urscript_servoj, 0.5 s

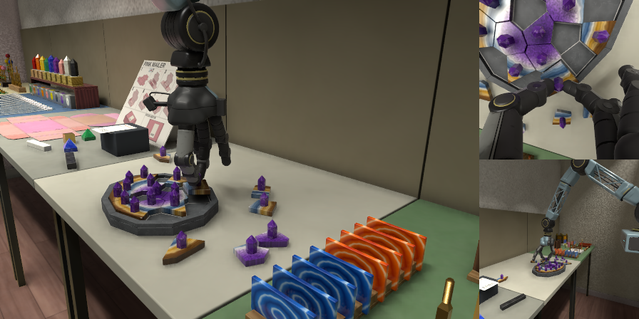R joints 6 47 1 106 2 24 -38, 708 -52 926, 4 2 -100, 86 51 5, 10, tips 0 -18 175, 30 97 176, 0 14 177, -30 98 176. Torso joints 647. Base. Camera 279 -646 1171, 65 70 -29, 74 -68 1
servoj([0.1009, 0.8211, 0.0109, 1.8583, 0.0433, 0.4229, -0.6695])
rq_move(239)
set_thumb([0.000, -0.018, 0.175])
set_index([0.030, 0.097, 0.176])
set_middle([0.000, 0.014, 0.177])
set_ring([-0.030, 0.098, 0.176])
set_torso([0.647])
set_base([0.000, 0.000, 0.0000])

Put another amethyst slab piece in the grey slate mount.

servoj([0.0978, 0.8310, 0.0111, 1.8575, 0.0420, 0.4133, -0.6681])
rq_move(255)
set_thumb([0.000, -0.006, 0.170])
set_middle([0.000, -0.006, 0.168])
set_ring([-0.030, 0.097, 0.176])
set_base([0.000, 0.000, 0.0001])
